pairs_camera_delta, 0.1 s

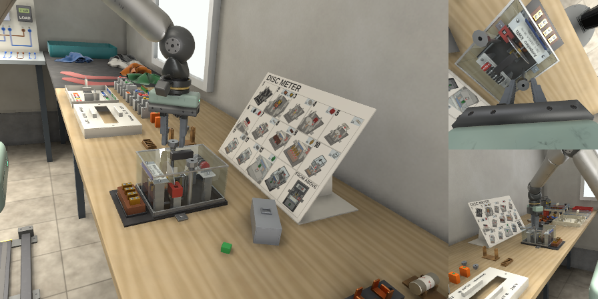R -124 -21 781, -10 92 37, -99 -12 4, 31. Base. Camera 414, 10 -92 -38

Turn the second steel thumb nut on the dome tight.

position x=+0 y=-1 z=+0 rotation rx=+2.5 ry=-23.5 rz=-9.7 | base forward=+0 left=+0 turn_left=+0.0
